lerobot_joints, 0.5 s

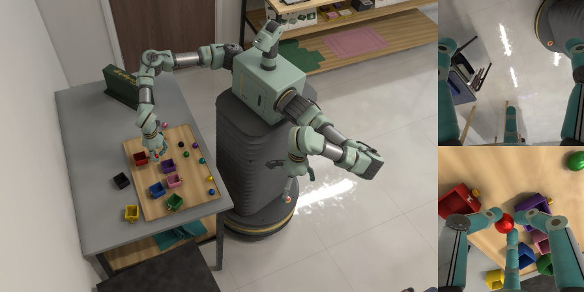R joints 100 25 -110 85 -102 92 106, 536 -125 80, -8 3 -100, -22 97 4, 22, tips 0 -22 147, 11 7 143, -19 13 147. L joints 149 79 -111 117 -133 160 -118, 300 428 309, 0 0 -100, 0 -100 0, 142, tips 0 82 147, 71 -41 147, -71 -41 147. Torso joints 286. Base. Camera 974 855 1467, -39 -48 -79, -78 62 1
{"right_j1.pos": 100.1, "right_j2.pos": 24.9, "right_j3.pos": -109.6, "right_j4.pos": 85.3, "right_j5.pos": -101.9, "right_j6.pos": 91.6, "right_j7.pos": 106.4, "right_grip.pos": 16, "right_thumb_x.pos": 0.0, "right_thumb_y.pos": -21.8, "right_thumb_z.pos": 146.7, "right_index_x.pos": 11.2, "right_index_y.pos": 6.5, "right_index_z.pos": 143.1, "right_middle_x.pos": -18.6, "right_middle_y.pos": 13.5, "right_middle_z.pos": 147.2, "left_j1.pos": 148.8, "left_j2.pos": 79.0, "left_j3.pos": -111.3, "left_j4.pos": 116.8, "left_j5.pos": -132.8, "left_j6.pos": 159.9, "left_j7.pos": -118.0, "left_grip.pos": 100, "left_thumb_x.pos": 0.0, "left_thumb_y.pos": 82.0, "left_thumb_z.pos": 146.6, "left_index_x.pos": 71.1, "left_index_y.pos": -41.0, "left_index_z.pos": 146.5, "left_middle_x.pos": -71.1, "left_middle_y.pos": -41.0, "left_middle_z.pos": 146.5, "t1.pos": 285.7, "forward.pos": 0.0, "left.pos": 0.0, "turn_left.pos": 0.0}

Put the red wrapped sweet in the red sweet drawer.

{"right_j1.pos": 97.8, "right_j2.pos": 27.0, "right_j3.pos": -112.0, "right_j4.pos": 72.0, "right_j5.pos": -101.0, "right_j6.pos": 91.4, "right_j7.pos": 91.3, "right_grip.pos": 5, "right_thumb_x.pos": 0.0, "right_thumb_y.pos": -14.2, "right_thumb_z.pos": 143.6, "right_index_x.pos": 11.1, "right_index_y.pos": 6.4, "right_index_z.pos": 143.2, "right_middle_x.pos": -12.2, "right_middle_y.pos": 4.0, "right_middle_z.pos": 143.4, "left_j1.pos": 148.9, "left_j2.pos": 79.1, "left_j3.pos": -111.5, "left_j4.pos": 116.7, "left_j5.pos": -133.0, "left_j6.pos": 160.0, "left_j7.pos": -118.2, "left_grip.pos": 100, "left_thumb_x.pos": 0.0, "left_thumb_y.pos": 82.0, "left_thumb_z.pos": 146.6, "left_index_x.pos": 71.1, "left_index_y.pos": -41.1, "left_index_z.pos": 146.5, "left_middle_x.pos": -71.1, "left_middle_y.pos": -41.0, "left_middle_z.pos": 146.5, "t1.pos": 285.7, "forward.pos": 0.0, "left.pos": -0.1, "turn_left.pos": 0.0}
